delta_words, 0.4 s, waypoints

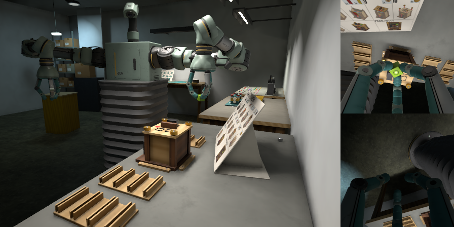R -587 156 1052, 0 100 0, 99 0 16, 36, tips 0 -26 146, 23 13 146, -23 14 146. L 119 111 815, -2 100 0, 27 1 -96, 19, tips 0 14 145, 16 -9 145, -16 -9 145. Base. Camera 387, 0 22 98, 100 -1 0

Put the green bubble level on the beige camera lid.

R right 0 open 1t500501500i500500500m500500500 L left 101 down 78 near 14 tipnear 1 cw 34 tipleft 1 close 15t500498499i489502495m511502495 B500500500
